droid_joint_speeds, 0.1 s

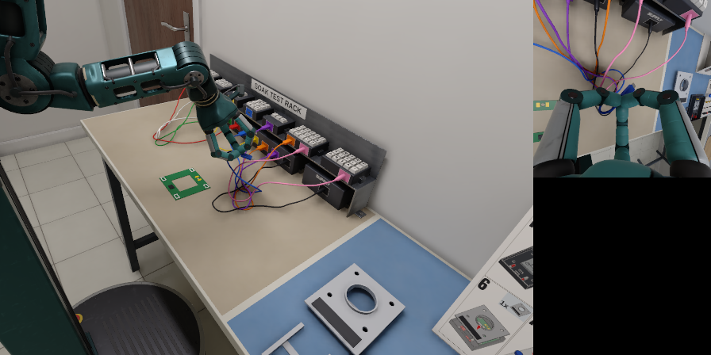R joints 20 -18 119 25 -77 80, 366 -100 135, 34 -41 -85, -39 -88 27, 0, tips 0 -9 136, 5 3 135, -9 5 136. Torso joints 832. Base. Camera -30 -603 554, 56 57 -60, 76 -64 9

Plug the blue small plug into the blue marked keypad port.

[-0.64, 0.14, -0.06, 0.15, -0.24, -0.30, 1.00, 0.000, 0.000, 0.000, 0.000, 0.000, 0.000, 0.000, 0.000, 0.000, 0.000, 0.000, 0.000, 0.00]
